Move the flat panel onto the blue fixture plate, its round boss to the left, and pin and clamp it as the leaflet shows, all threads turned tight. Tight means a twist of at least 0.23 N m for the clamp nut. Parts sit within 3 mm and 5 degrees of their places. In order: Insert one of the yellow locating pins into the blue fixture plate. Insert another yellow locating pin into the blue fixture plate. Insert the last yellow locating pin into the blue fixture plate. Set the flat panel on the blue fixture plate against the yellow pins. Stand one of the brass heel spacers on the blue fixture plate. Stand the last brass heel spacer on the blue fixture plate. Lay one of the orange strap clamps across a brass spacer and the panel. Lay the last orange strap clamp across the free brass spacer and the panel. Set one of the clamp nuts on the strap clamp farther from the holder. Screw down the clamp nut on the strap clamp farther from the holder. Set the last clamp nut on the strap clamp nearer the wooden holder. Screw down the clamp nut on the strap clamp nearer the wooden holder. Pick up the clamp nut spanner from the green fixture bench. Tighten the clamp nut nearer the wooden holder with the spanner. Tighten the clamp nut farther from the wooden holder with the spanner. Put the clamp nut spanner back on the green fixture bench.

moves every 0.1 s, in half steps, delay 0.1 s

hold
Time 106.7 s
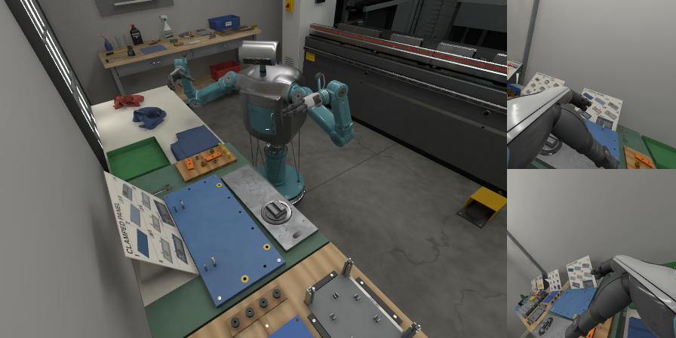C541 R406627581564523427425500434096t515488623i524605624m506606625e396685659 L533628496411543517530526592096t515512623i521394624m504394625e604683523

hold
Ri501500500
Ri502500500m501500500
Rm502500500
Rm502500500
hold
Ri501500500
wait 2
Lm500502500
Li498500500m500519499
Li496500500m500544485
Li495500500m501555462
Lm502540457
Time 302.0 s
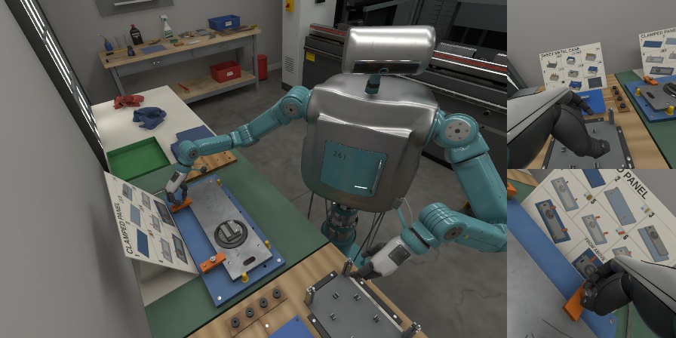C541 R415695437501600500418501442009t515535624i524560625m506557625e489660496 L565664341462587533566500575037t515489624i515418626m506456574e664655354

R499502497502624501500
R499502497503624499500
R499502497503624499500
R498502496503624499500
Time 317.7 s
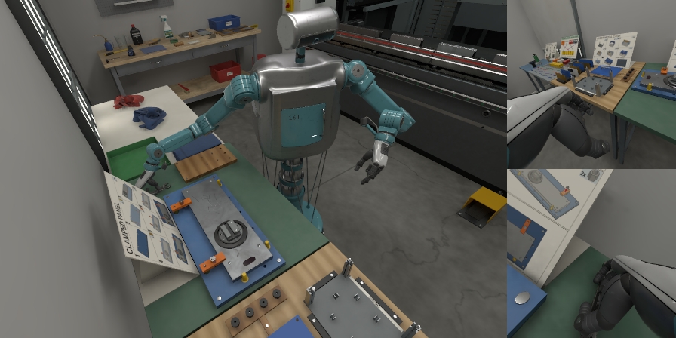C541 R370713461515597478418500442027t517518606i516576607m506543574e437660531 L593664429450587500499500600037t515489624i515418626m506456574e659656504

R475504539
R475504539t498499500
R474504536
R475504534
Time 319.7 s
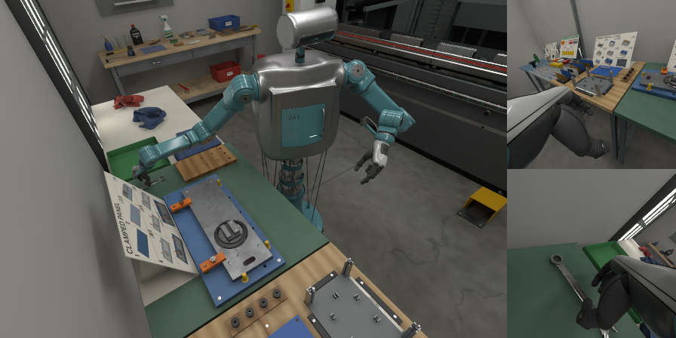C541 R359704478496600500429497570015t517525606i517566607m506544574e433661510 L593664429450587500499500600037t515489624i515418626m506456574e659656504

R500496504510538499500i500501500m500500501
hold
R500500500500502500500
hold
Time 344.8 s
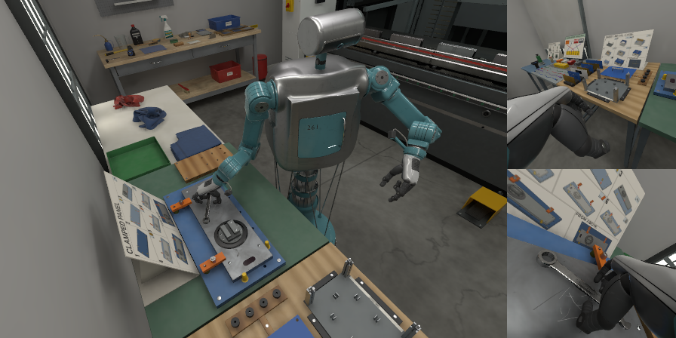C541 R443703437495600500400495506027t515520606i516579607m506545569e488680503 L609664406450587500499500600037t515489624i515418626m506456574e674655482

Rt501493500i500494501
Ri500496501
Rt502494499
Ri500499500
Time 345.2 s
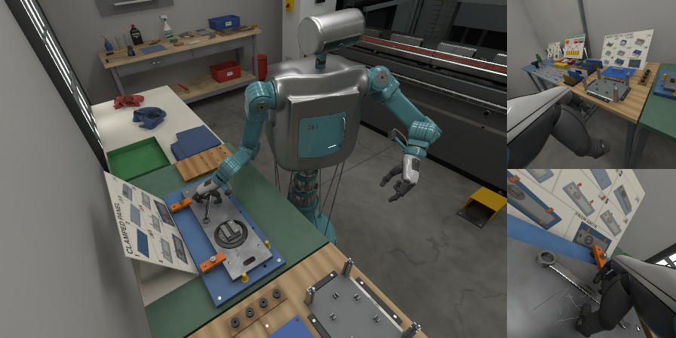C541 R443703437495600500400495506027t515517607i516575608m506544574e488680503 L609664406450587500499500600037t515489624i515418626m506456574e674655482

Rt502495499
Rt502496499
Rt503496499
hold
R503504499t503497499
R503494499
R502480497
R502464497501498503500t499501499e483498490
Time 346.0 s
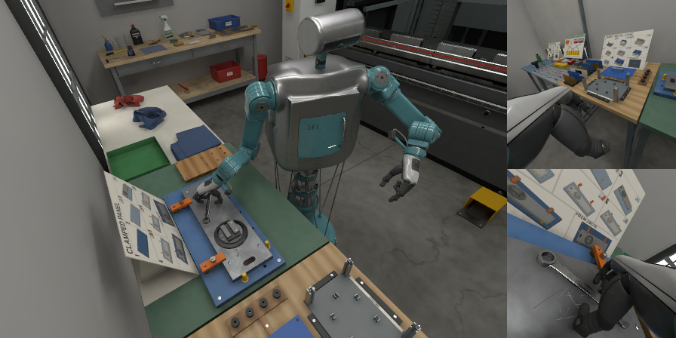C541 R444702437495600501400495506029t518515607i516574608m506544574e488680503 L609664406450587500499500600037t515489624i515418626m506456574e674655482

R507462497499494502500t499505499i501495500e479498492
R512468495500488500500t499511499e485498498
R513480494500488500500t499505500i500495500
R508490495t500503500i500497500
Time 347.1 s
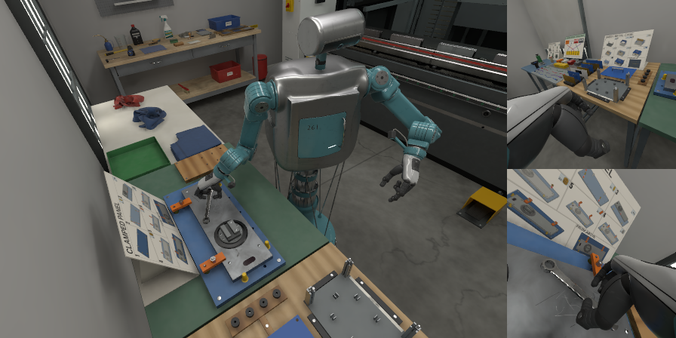C541 R446694436494600500400494499015t517525606i518566607m506543574e485680501 L609664406450587500499500600037t515489624i515418626m506456574e674655481

Rt500501500
R493506500
R488514500
R487526499
R488532500
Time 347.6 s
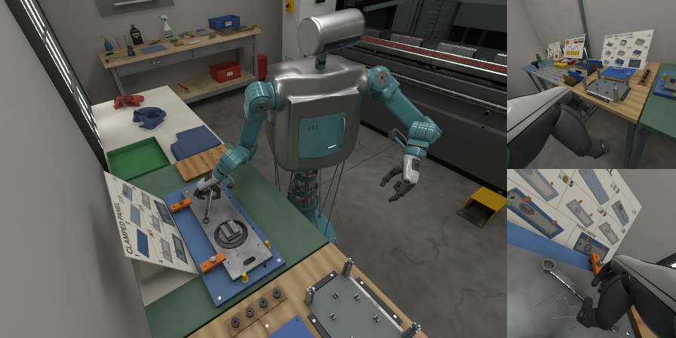C541 R445695436494600500400494499014t517526606i517568608m506543575e485680502 L609664406450587500499500600037t515489624i515418626m506456574e674655481

R493534500500500500500
R497530501
R500522500
R500516500
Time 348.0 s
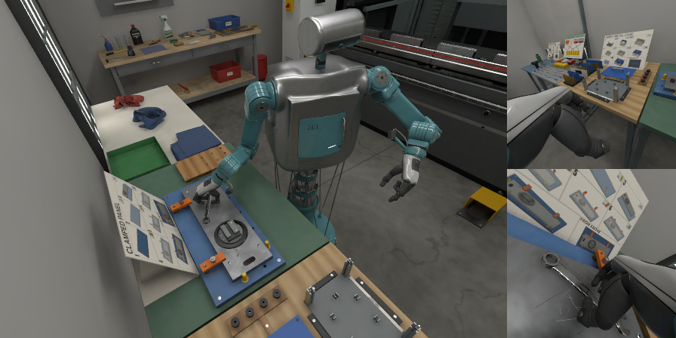C541 R443702436495600500400495499014t517526606i517568608m506543575e487680504 L609664406450587500499500600037t515489624i515418626m506456574e674655481

hold
hold
Rt501504501i501495500
hold
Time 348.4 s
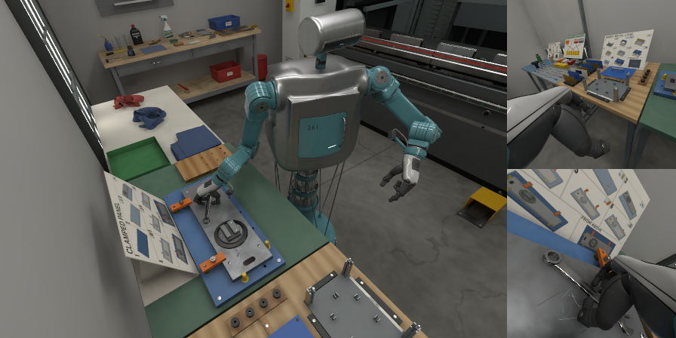C541 R443703436494600500400494499014t517527605i517567608m506543575e487680504 L609664406450587500499500600037t515489624i515418626m506456574e674655482

Ri501495500
Ri501495500
Ri500495500
Ri500495500
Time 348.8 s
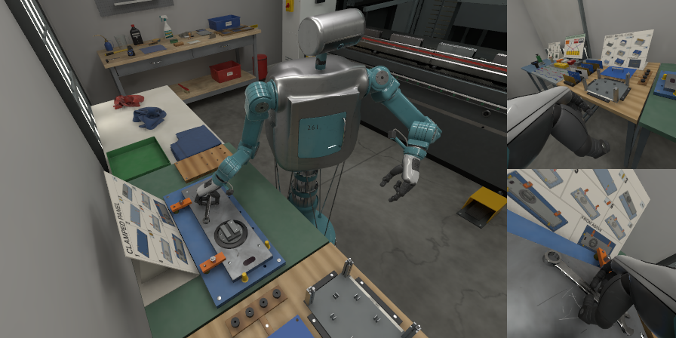C541 R443703436494600500400494499007t517530605i519561608m506543575e487680504 L609664406450587500499500600037t515489624i515418626m506456574e674655482

Rt501500500i500499499m500500499
Rt501502499i501497498m500500497
Rt501505498i501495497
Rm500500497
Rt501505499i501493498m500500497
Rt500504499m500500497
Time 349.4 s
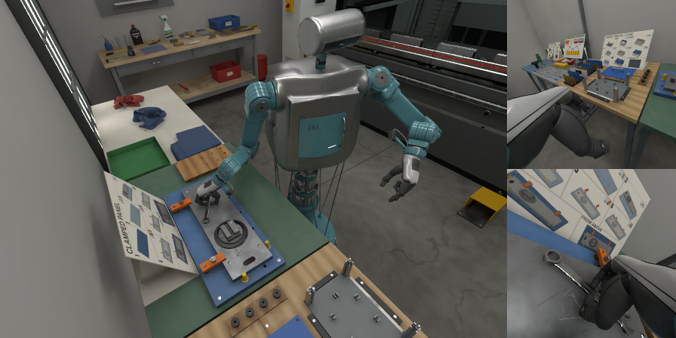C541 R443703436494600500400494499004t518533605i518560607m506544571e487680504 L609664406450587500499500600037t515489624i515418626m506456574e674655481

Rm500500497
hold
Ri501493497m500500497
hold
R500504500m500500497
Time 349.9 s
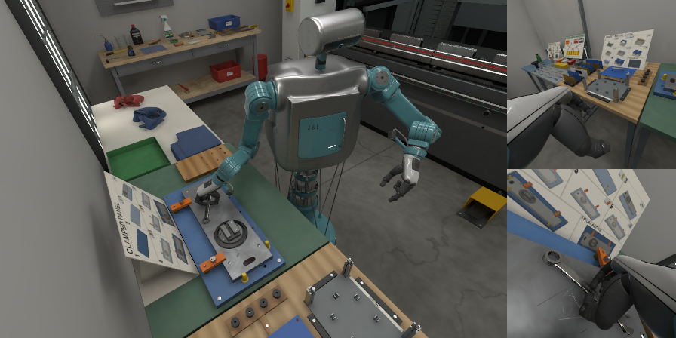C541 R443703436494600500400494499004t518533605i519560607m506544566e487680504 L609664406450587500499500600037t515489624i515418626m506456574e674655481

R500498500
R498488499
R498480499m500501498
R500476500t500502499i501494498
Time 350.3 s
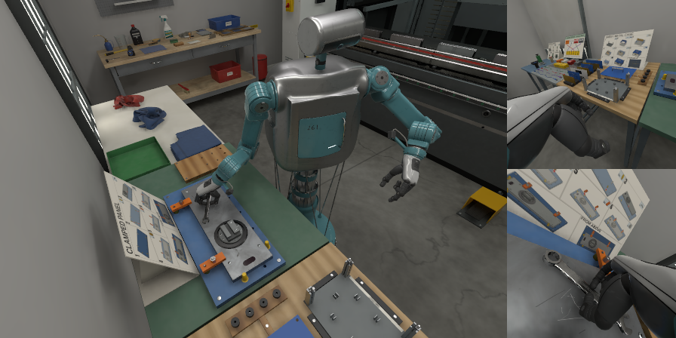C541 R443702436495600500400495499004t518533606i518560608m506544564e487680504 L609664406450587500499500600037t515489624i515418626m506456574e674655481

R500476500t499500499i500496498m500501501e485498494
R500476500m500500503
R500480500m500499504
R500486500
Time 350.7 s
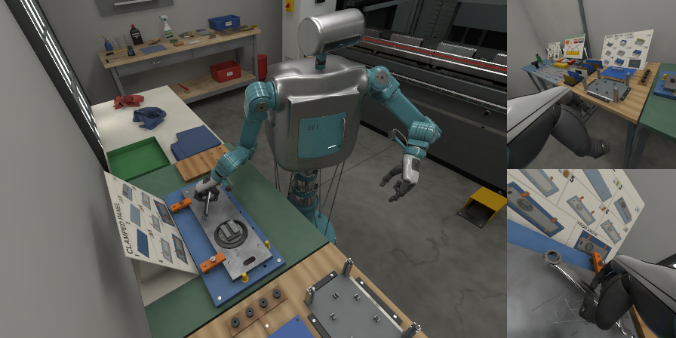C541 R443697436494600500400494499005t517532606i518559608m506544566e484680502 L609664406450587500499500600037t515489624i515418626m506456574e674655481

hold
Rm500500501
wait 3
R495486488
R495474474501496498500
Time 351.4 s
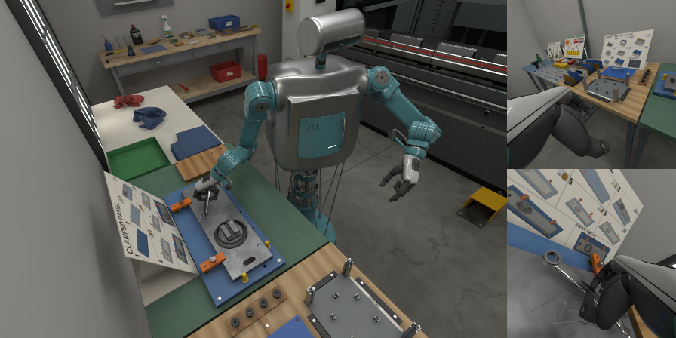C541 R443696436494600500400494499005t517532606i518559608m506544567e484680502 L609664406450587500499500600037t515489624i515418626m506456574e674655481

R520476451501484498500
R548484431501472498500
R563490414501466498500e490502443
R562492404501464498500e489500433
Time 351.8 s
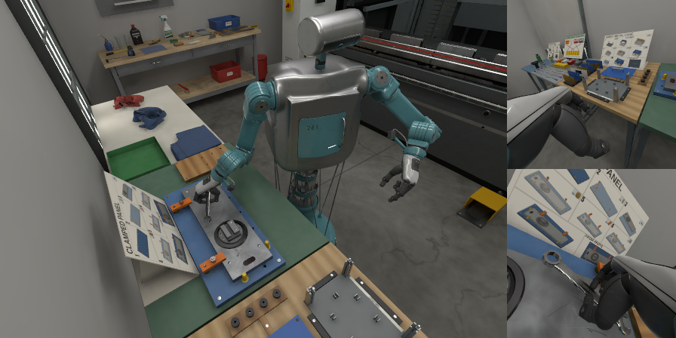C541 R447692427495600500401495488005t517532606i518559608m506544567e481681493 L609664406450587500499500600037t515489624i515418626m506456574e674655481

R558494399499464497500e494498429
R557494397500464496500e498496425
R558494395500462496500
R558494395499462497500
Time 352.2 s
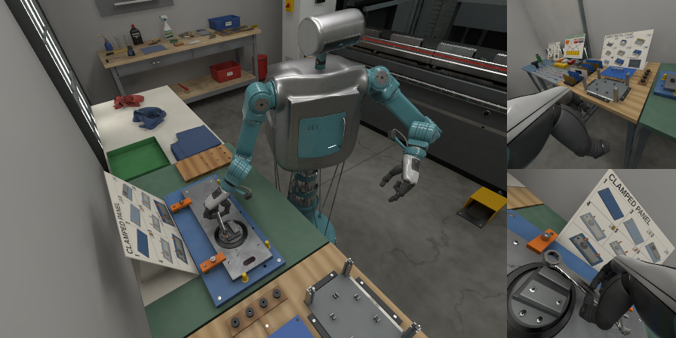C541 R460690406497600500407497463005t517532606i518559608m506544567e480680478 L609664406450587500499500600037t515489624i515418626m506456574e674655481

R557494397499462497500
R557492397500464496500
R557494397500464496500
R556496398499464497500
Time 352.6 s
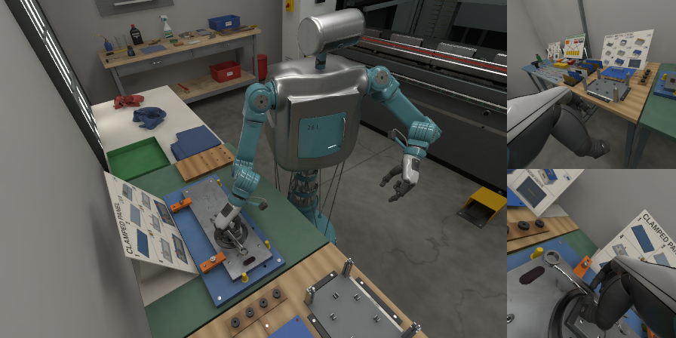C541 R473689381499600501422500437005t517532606i518559608m506544567e483676457 L609664406450587500499500600037t515489624i515418626m506456574e674655482

R552506405499466497500
R546516415498468499500
R539528430500472500500
R532536442500478500500
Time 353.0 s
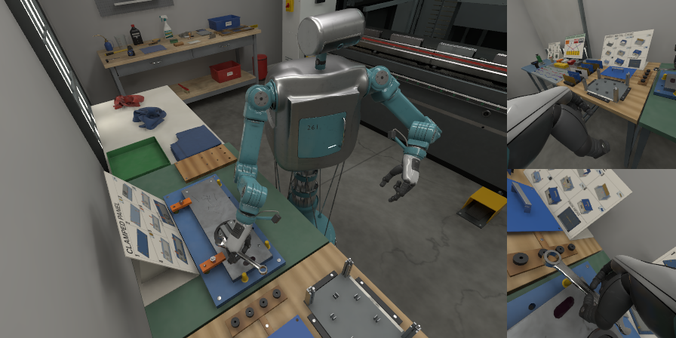C541 R482690364499600502437501422005t517532606i518559608m506544567e486672448 L609664406450587500499500600037t515489624i515418626m506456574e674655482

R523532458500484500500e503490483
R514522473497490501500
R505510487
R502504497498498499500
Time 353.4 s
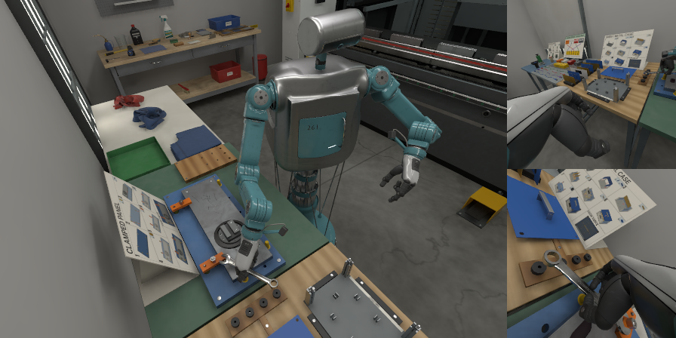C541 R487697355498600502447501415005t517532606i518559608m506544567e487670444 L609664406450587500499500600037t515489624i515418626m506456574e674655482

hold
hold
hold
hold
R490504501
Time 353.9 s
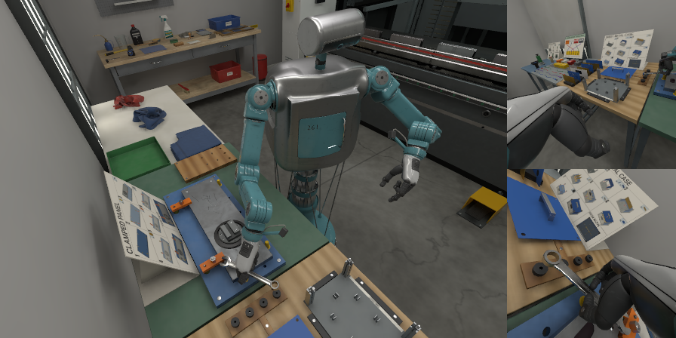C541 R488697355498600501448500415005t517532606i518559608m506544567e487670444 L609664406450587500499500600037t515489624i515418626m506456574e674655482

R482508503499502502500
R479506504
R484502504
R486500503
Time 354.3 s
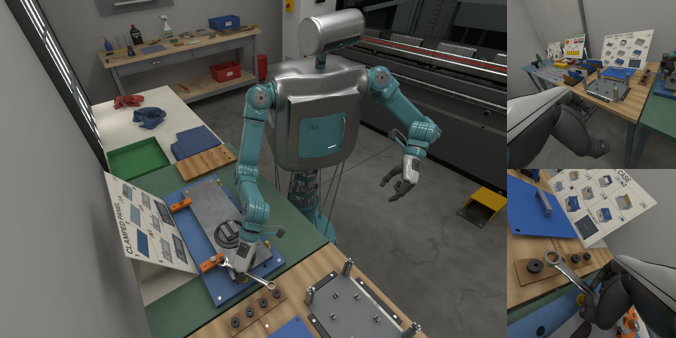C541 R485698355498600501447500415005t517532606i518559608m506544567e486670445 L609664406450587500499500600037t515489624i515418626m506456574e674655482

R491500504
R491500504
R489500503502500501500
R489498503
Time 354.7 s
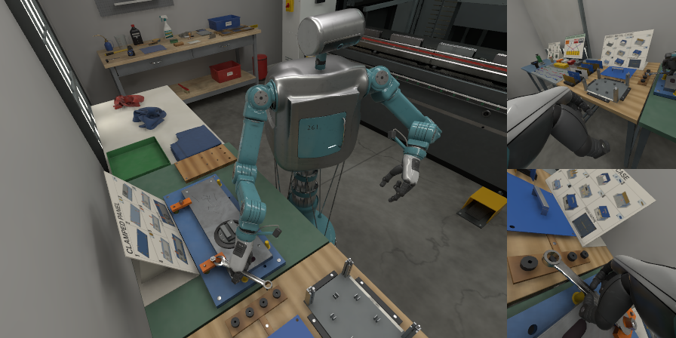C541 R482699356498600501447500415005t517532606i518559608m506544567e484670446 L609664406450587500499500600037t515489624i515418626m506456574e674655482

R489498503
R486498503
R486498503
hold
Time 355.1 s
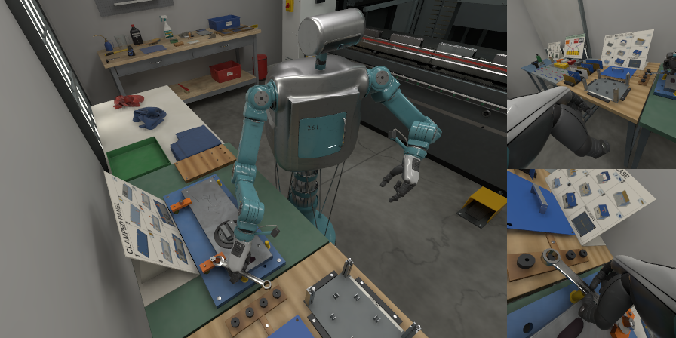C541 R481698356497600502448500415005t518532606i518560608m506544567e483670446 L609664406450587500499500600037t515489624i515418626m506456574e674655482

R493500503
hold
Rt498503498i501496498
hold
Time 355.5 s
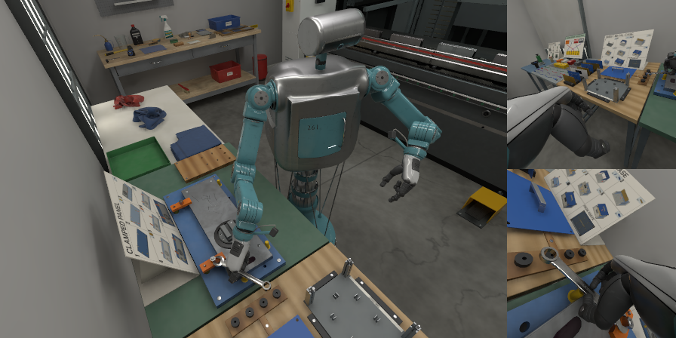C541 R480699356497600502448500415005t518532606i518560608m506544567e483670446 L609664406450587500499500600037t515489624i515418626m506456574e674655482

Rt498504497i501495497m500500499
hold
R500498500t499505497i501493496m500501498
R507498500
R515498498i502492496m500501497
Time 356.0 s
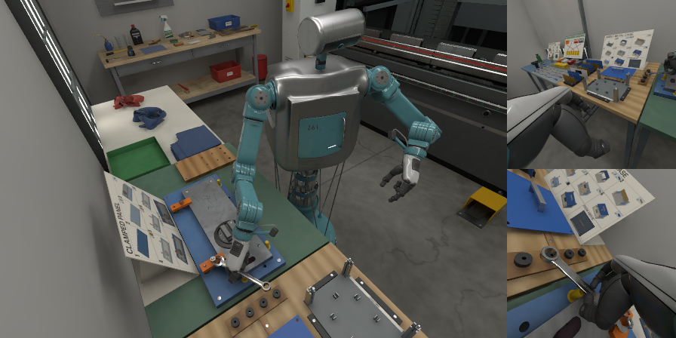C541 R480698356497600502447500415005t518533606i518561608m506544566e483670446 L609664406450587500499500600037t515489624i515418626m506456574e674655482

R524494495500498500500
R525492494
R522492494
R515494498
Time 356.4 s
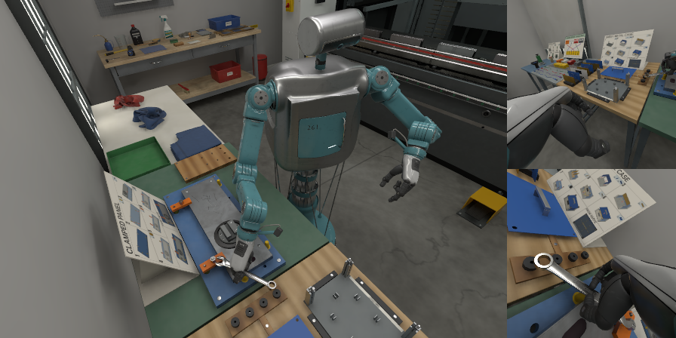C541 R484697355497600502448500415005t517533606i519559608m506545563e486670444 L609664406450587500499500600037t515489624i515418626m506456574e674655482

hold
Rt500506496i500495498m500500499
hold
hold
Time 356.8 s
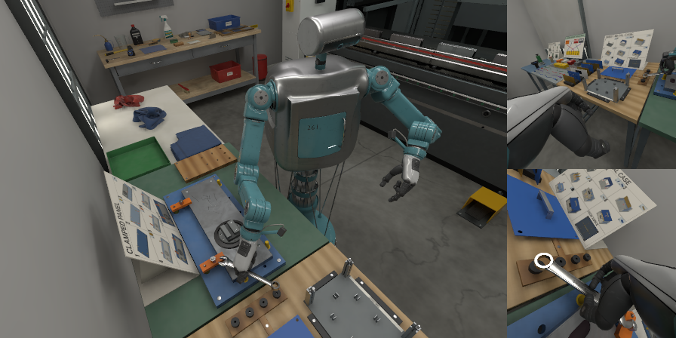C541 R486697355497600502448500415004t517533607i519559607m506545563e486670444 L609664406450587500499500600037t515489624i515418626m506456574e674655482

hold
R496502502497502493500
R493506508494502487500
R491508511492502486500
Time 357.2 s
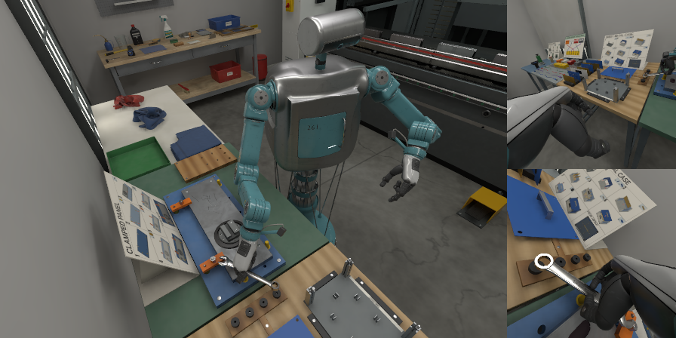C541 R486697355500600500447500415004t516533607i519559608m506545563e486671446 L609664406450587500499500600037t515489624i515418626m506456574e674655482

R489506510492504486500
R487504506
R486500503498500496500
R486500503
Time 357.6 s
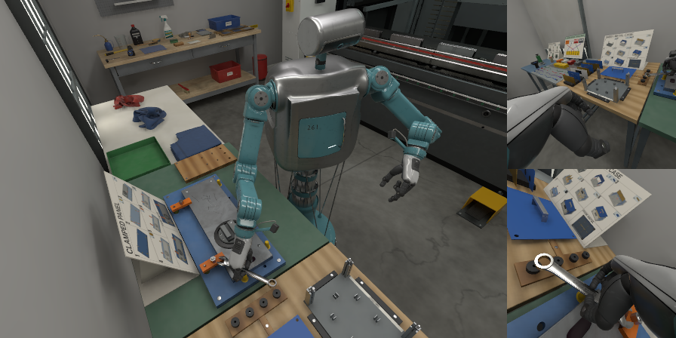C541 R484698357508600496446501416004t516533607i519559608m506545563e484672449 L609664406450587500499500600037t515489624i515418626m506456574e674655482

R488500505
R489498503
R489498503t502506495
R489500503
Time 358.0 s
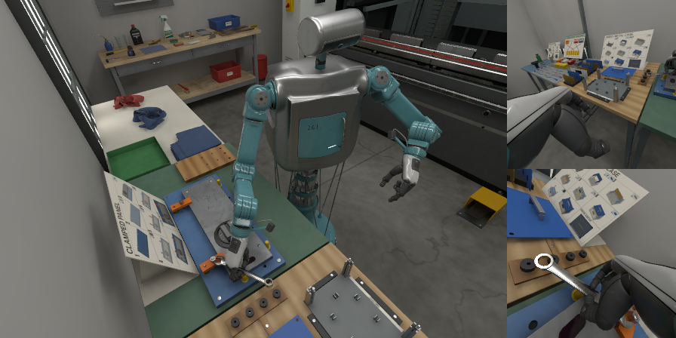C541 R481698358508600496446501416004t516533607i519559608m506545563e483672450 L609664406450587500499500600037t515489624i515418626m506456574e674655482

R486500503
R486500503
R486498503
R489498503500502500500
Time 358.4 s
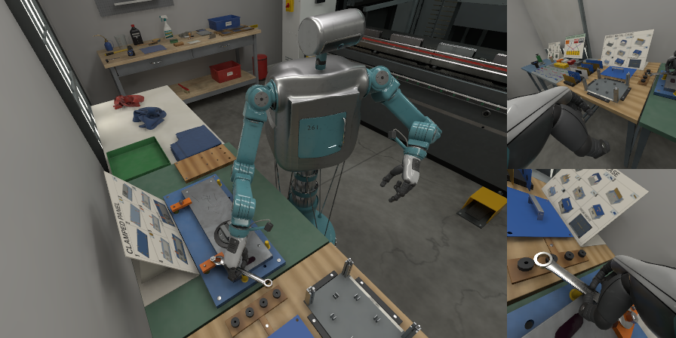C541 R480699358509600496447501415005t519533607i519559608m506545563e482672450 L609664406450587500499500600037t515489624i515418626m506456574e674655482

hold
R492500502
hold
hold
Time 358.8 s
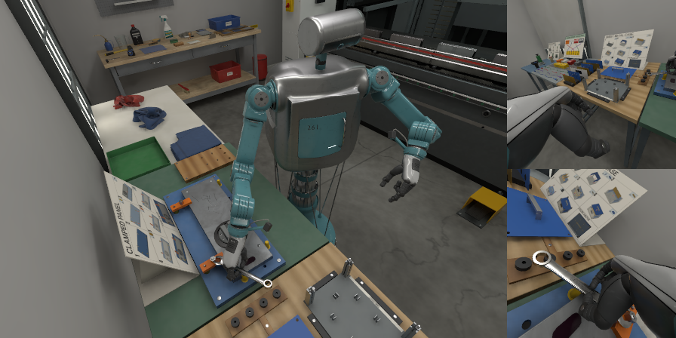C541 R480698358509600496446501416005t519533607i519559608m506545563e482672450 L609664406450587500499500600037t515489624i515418626m506456574e674655482

Rt498506495
hold
R497500501507500497500
R504498500515498490500
R513496498520496486500
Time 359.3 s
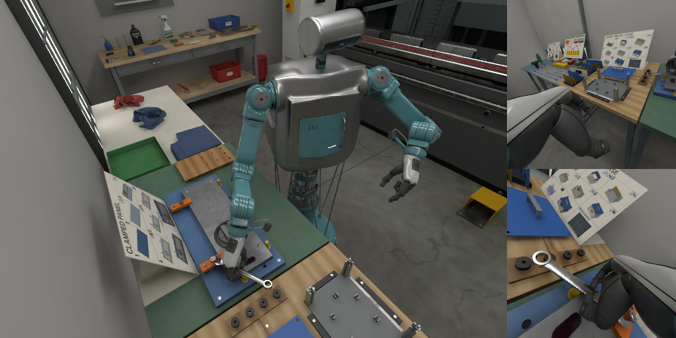C541 R480699358509600497446503416005t518533606i518560608m506545563e482672450 L609664406450587500499500600037t515489624i515418626m506456574e674655482

R521494496521494484500
R524492495516496489500
R522490494509498493500
R516492496
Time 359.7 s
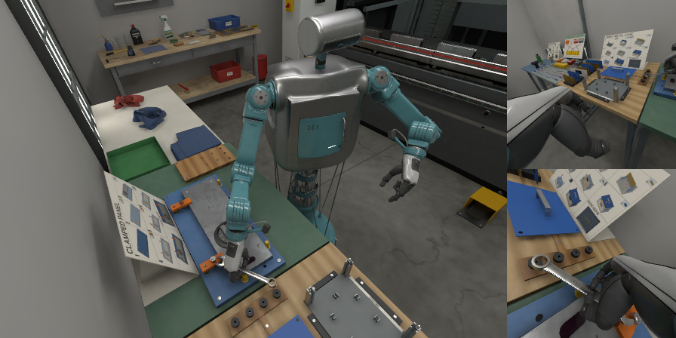C541 R483698358519598511450519416004t517533606i518560608m506545563e483668443 L609664406450587500499500600037t515489624i515418626m506456574e674655481

hold
hold
hold
hold
hold
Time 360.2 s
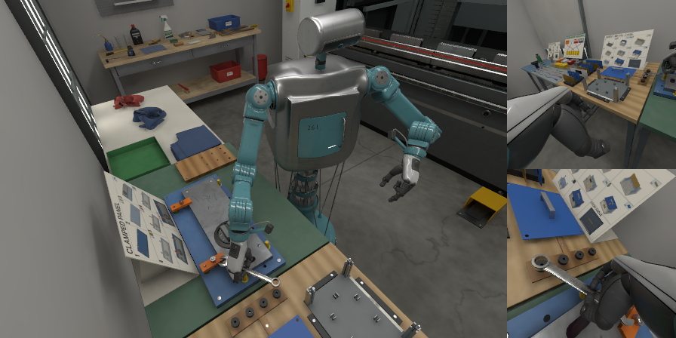C541 R485697357520597512450521416004t517533606i518560608m506545563e484668442 L609664406450587500499500600037t515489624i515418626m506456574e674655482

R502486501
R502474504
R499464513499504502500
R493464528501510503500
